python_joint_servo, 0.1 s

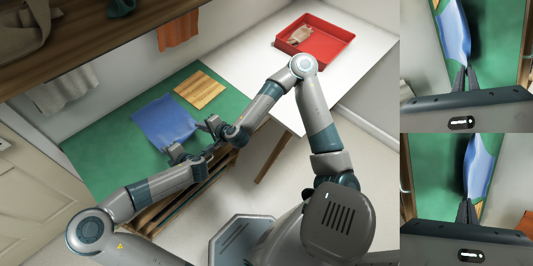R joints 116 31 -110 133 50 -83 19, 624 -112 65, 79 0 -61, 61 0 79, 3. L joints 113 27 -106 131 51 -86 19, 626 76 64, 79 -1 -61, -61 0 -79, 9. Torso joints 457. Base. Camera 211 260 903, 38 -35 -85, -67 -74 0
right.servo_j([2.025, 0.538, -1.927, 2.328, 0.872, -1.455, 0.332])
right.gripper.move(0.003)
left.servo_j([1.967, 0.463, -1.853, 2.281, 0.884, -1.506, 0.334])
left.gripper.move(0.009)
torso.move(0.457)
base.move(0.000, 0.000, 0.000)

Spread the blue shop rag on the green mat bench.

right.servo_j([2.020, 0.532, -1.942, 2.371, 0.868, -1.468, 0.383])
right.gripper.move(0.002)
left.servo_j([1.952, 0.456, -1.858, 2.325, 0.876, -1.535, 0.378])
left.gripper.move(0.004)
